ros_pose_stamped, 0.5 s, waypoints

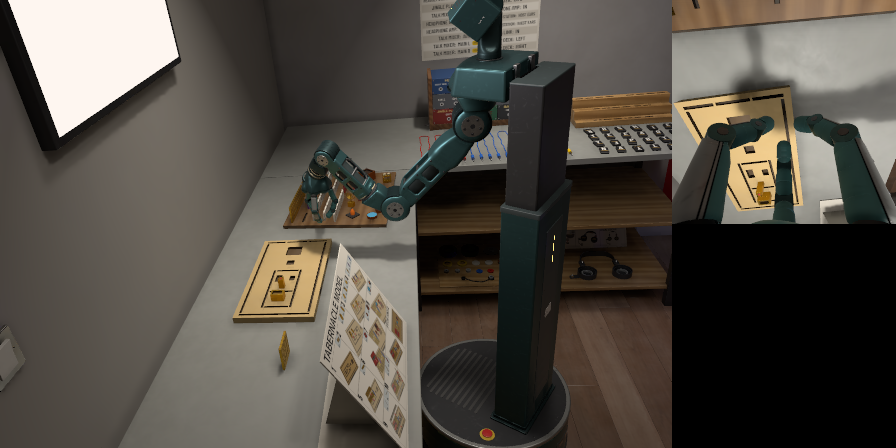R 510 212 127, -2 0 -100, -100 9 2, 28, tips 0 -22 153, 19 11 152, -19 11 152. Base. Camera -633 1379 992, 60 -64 -48, -77 -63 -11
pose: {position: {x: 0.5099, y: 0.2116, z: 0.1275}, orientation: {x: 0.676, y: -0.737, z: -0.007, w: 0.006}}
gripper: {position: 0.0281}
thumb: {thumb_x: 0.0000, thumb_y: -0.0224, thumb_z: 0.1527}
index: {index_x: 0.0194, index_y: 0.0112, index_z: 0.1523}
middle: {middle_x: -0.0194, middle_y: 0.0112, middle_z: 0.1524}
base: {forward: 0.0000, left: 0.0000, turn_left: 0.000}

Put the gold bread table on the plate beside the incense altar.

pose: {position: {x: 0.5506, y: 0.0212, z: 0.1294}, orientation: {x: 0.463, y: -0.886, z: -0.005, w: 0.012}}
index: {index_x: 0.0195, index_y: 0.0111, index_z: 0.1522}
middle: {middle_x: -0.0197, middle_y: 0.0108, middle_z: 0.1523}
